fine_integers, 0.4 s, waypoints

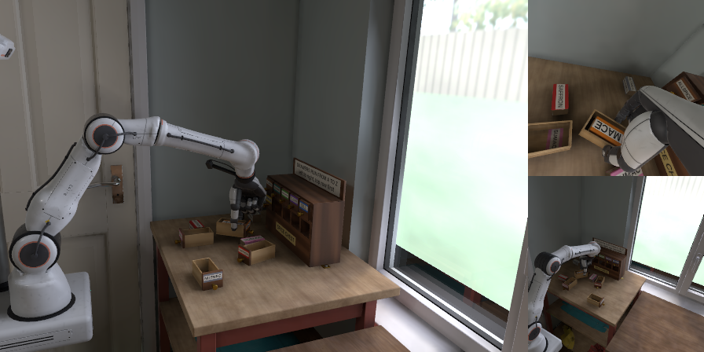R 677 109 67, -15 -4 -99, 59 80 -12, 30, tips 21 32 176, 22 101 178, 9 64 89, -14 60 80, -31 60 73. Base. Camera 192 -1229 600, 39 89 -25, 92 -39 3
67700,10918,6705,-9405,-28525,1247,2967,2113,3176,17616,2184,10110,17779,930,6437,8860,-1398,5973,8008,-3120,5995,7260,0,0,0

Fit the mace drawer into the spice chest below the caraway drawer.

67132,10724,7551,-13532,-26745,996,1402,2327,5929,16926,2444,7408,17078,933,6449,8842,-1501,6157,7911,-3025,5900,7297,17,-26,-1
